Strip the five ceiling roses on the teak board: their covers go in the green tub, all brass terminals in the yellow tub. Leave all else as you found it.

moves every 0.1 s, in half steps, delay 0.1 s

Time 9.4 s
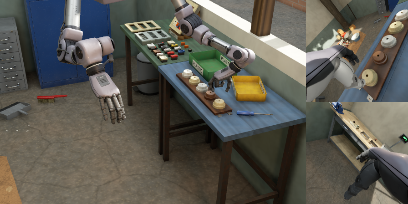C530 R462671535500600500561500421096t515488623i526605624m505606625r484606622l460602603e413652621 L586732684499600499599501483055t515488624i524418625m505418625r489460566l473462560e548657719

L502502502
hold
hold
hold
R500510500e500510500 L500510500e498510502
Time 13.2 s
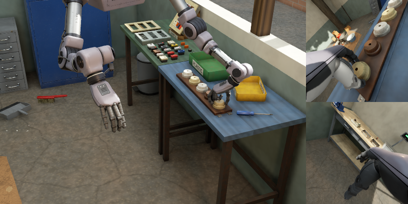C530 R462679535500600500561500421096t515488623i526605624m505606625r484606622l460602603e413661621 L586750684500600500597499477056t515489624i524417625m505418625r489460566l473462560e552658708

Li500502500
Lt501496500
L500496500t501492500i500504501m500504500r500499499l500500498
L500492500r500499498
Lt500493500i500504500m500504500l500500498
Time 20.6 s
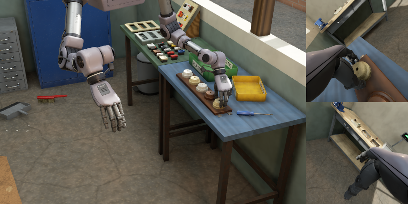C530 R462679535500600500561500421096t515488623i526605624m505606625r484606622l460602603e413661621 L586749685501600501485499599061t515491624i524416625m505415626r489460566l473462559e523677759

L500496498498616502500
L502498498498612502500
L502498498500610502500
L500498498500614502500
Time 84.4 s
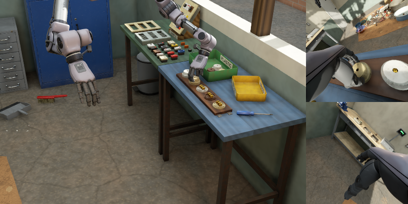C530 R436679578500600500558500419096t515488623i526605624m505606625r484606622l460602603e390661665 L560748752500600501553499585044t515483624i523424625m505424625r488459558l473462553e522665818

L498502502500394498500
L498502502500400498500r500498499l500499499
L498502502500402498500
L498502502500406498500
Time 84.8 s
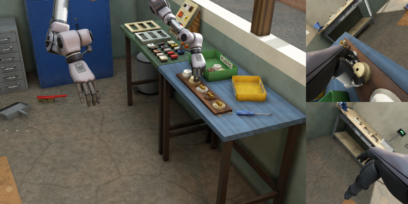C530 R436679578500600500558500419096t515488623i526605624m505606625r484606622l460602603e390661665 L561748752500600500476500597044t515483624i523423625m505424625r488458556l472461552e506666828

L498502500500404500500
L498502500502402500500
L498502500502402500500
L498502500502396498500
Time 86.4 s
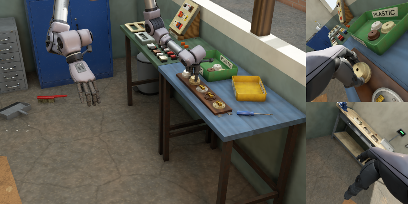C530 R436679578500600500558500419096t515488623i526605624m505606625r484606622l460602603e390661665 L561748752501600500513500401044t514483624i523424625m505424625r488457556l472460551e502678775

hold
L500498500
hold
L500498500
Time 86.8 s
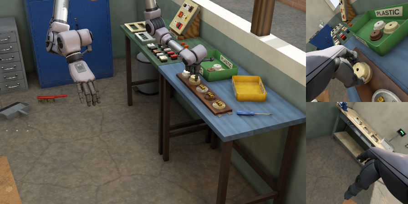C530 R436679578500600500558500419096t515488623i526605624m505606625r484606622l460602603e390661665 L560747752500600500515500401044t515483624i523424625m505425625r488457556l472460551e503678775

L500486500500508500500
L500470500500518500500
L500454502500534500500
L505442511500546500500
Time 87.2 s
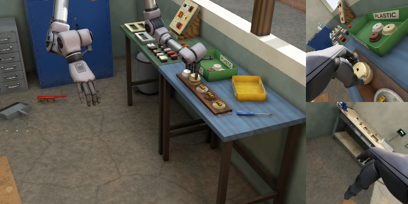C530 R436679578500600500558500419096t515488623i526605624m505606625r484606622l460602603e390661665 L560744752500600500509500400044t515483624i523424625m505425625r488457556l472460551e501679777

L515450540500540500500
L531462573500526500500
L545478598500512500500
L549494606
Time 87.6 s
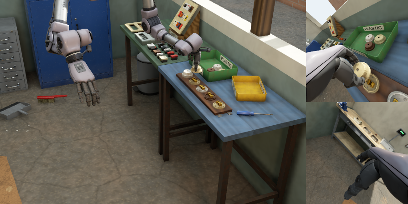C530 R436679577500600500558500419096t515488623i526605624m505606625r484606622l460602603e390661665 L564733760500600500481500402044t515483624i523424625m505425625r488457556l472460551e498679789

L550500612
L549500614
L549498614
L547502608
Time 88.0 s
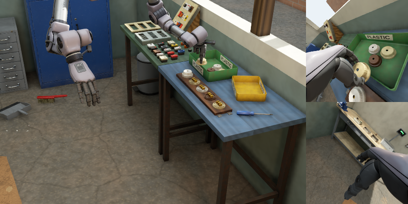C530 R436679578500600500558500419096t515488623i526605624m505606625r484606622l460602603e390661665 L574732784500600500480500402044t515483625i523424625m505425625r488457556l472460551e509672814

L545518600
L538536588
L523562556t501478495
L508576517
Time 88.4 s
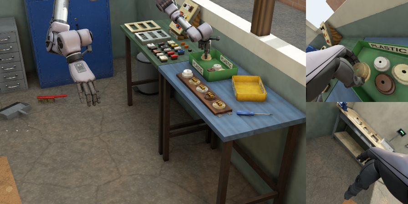C530 R436679578500600500558500419096t515488623i526605624m505606625r484606622l460602603e390661665 L584736806500600500480500402044t515483624i523424625m505425625r488457556l472460551e519660830

L497572497
L497558497
L500540498
L500526498
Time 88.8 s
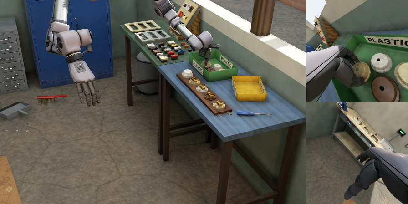C530 R436679578500600500558500419096t515488623i526605624m505606625r484606622l460602603e390661665 L585751808500600500480500402044t514483624i523424625m505424625r488457556l472460551e516667821

hold
L500502498
hold
hold
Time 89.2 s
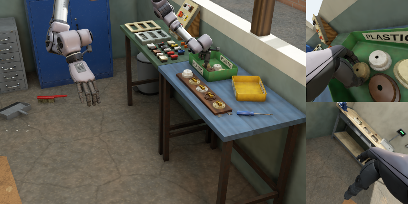C530 R436679578500600500558500419096t515488623i526605624m505606625r484606622l460602603e390661665 L585754808500600500480500402044t514483624i523424625m505424625r488457556l472460551e515668818

Lt504478496
hold
Lt502489498i500506499m500504499
Lt499500500i500501500m500500501
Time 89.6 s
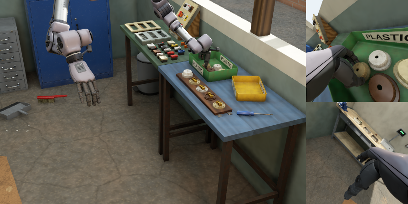C530 R436679578500600500558500419096t515488623i526605624m505606625r484606622l460602603e390661665 L585754808500600500480500402044t515483624i523424625m505424625r488457556l472460551e515668818

Lt499500500i500499500m500499500
L500500500500498500500t499500500m500499500
Lt499500500i500499500m500499500
Lt500501500i500499500m500499500
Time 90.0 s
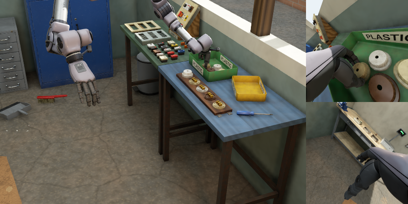C530 R436679578500600500558500419096t515488623i526605624m505606625r484606622l460602603e390661665 L585754808500600500481500402048t514485624i523422625m505423625r488457556l472460551e515668818

L500494502t500505500i500495500m500495500
L500482502t501507500i501493500m500490500r500502505l500501504
L500464500t501505500m500493500r500503506
L500446500t501502500i500498500m500497500r500503507l500501505
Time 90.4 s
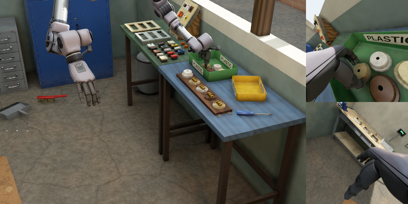C530 R436679578500600500558500419096t515488623i526605624m505606625r484606622l460602603e390661665 L585751808500600500481500402060t514491625i524416626m505416625r488459559l473461554e515667819

L498434498500516500500r500501505l500501504
L492430494500544500500m500501500r500500504l500501504
L480444482500572502500
L468466468500592502500
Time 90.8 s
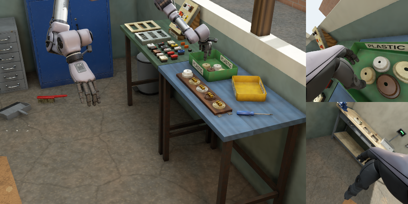C530 R436679578500600500558500419096t515488623i526605624m505606625r484606622l460602603e390661665 L584737807500600500460500408061t515492624i524415626m505415625r489460565l473462559e516660832

L460486458500602500500
L457498456498604500500
L454502453498606500500
L449502448498604500500
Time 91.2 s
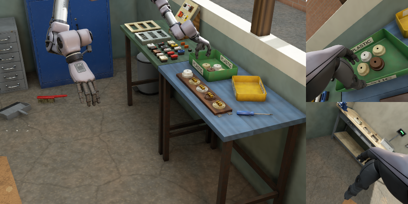C530 R436679578500600500558500419096t515488623i526605624m505606625r484606622l460602603e390661665 L574734797500600501405500469061t515492624i524415626m505415625r489460566l473462560e505650847

L442504442498606500500
L439504438498606500500
L441506440498600500500
L449508448498588500500
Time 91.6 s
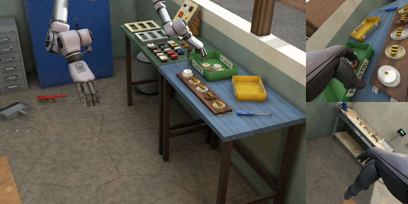C530 R436679578500600500558500419096t515488623i526605624m505606625r484606622l460602603e390661665 L563735786500600501407499537061t515492624i524415626m505415625r489460566l473462560e500646852

L455508455498580500500
L467510464498576500500
L478512476498574500500
L486512483498572502500
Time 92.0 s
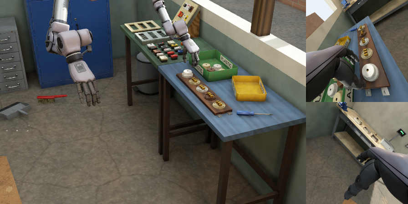C530 R436679578500600500558500419096t515488623i526605624m505606625r484606622l460602603e390661665 L554737777500600501443500582061t515492624i524415626m505415625r489460566l473462560e500645852

L491514488498572502500
L496516493500572500500
L499516494500572500500
L501516496500578502500
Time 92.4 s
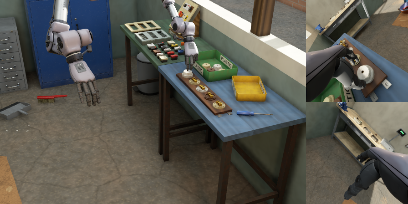C530 R436679578500600500558500419096t515488623i526605624m505606625r484606622l460602603e390661665 L552740775501600501494499600061t515492624i524415626m505415625r489460566l473462560e514641851

L502514498500584502500
L503514497498590502500
L502516498498600502500
L502516498500602502500
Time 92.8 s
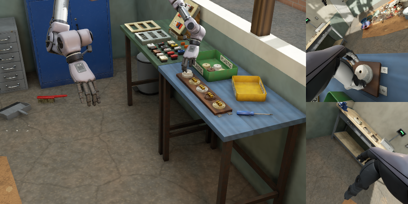C530 R436679578500600500558500419096t515488623i526605624m505606625r484606622l460602603e390661665 L552744775501600500556499583061t515492624i524415626m505415625r489460566l473462560e524645843

L502516498500604502500
L502514498502606502500
L502512498502606502500
L502514498502592502500
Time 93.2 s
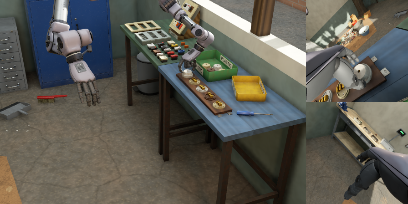C530 R436679578500600500558500419096t515488623i526605624m505606625r484606622l460602603e390661665 L552746775501600499598499521061t515492624i524415626m505415625r489460566l473462560e523660826

L500514498502570502500
L500512498502542500500
L500506498502518500500
hold
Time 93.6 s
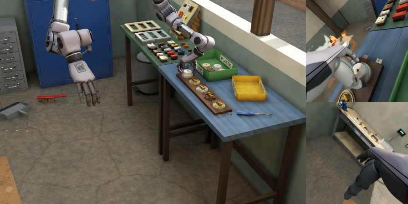C530 R436679578500600500558500419096t515488623i526605624m505606625r484606622l460602603e390661665 L552749774500600499597500477061t515492624i524415626m505415625r489460566l473462560e518670812

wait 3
Lt500498500i500502500m500502500
Lt500495500i500505500m500505500
Lm500505500
Lt500496500i500505500m500505500
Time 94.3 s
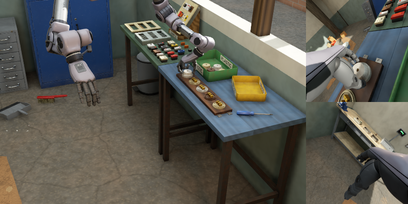C530 R436679578500600500558500419096t515488623i526605624m505606625r484606622l460602603e390661665 L552749774500600500597500476057t515490624i524418626m505417625r489460566l473462560e518670810

Lt500496500i500505500m500505500
Lt500496500i500505500m500505500
Lt500501500i499505500m500501500
Lt500499500i500501500
